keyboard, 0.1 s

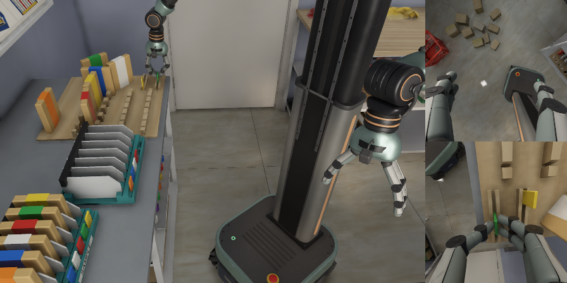R -237 682 1261, -8 100 0, -100 -8 -4, 5, tips 0 -12 146, 12 10 147, -12 10 147. L 307 519 452, -3 97 -22, -77 12 63, 126, tips 0 75 145, 12 -74 147, -12 -74 147. Base. Camera 741, 0 65 76, 100 0 0

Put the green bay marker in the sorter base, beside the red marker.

R> x5 thumb 0 1 0 middle 0 -2 0
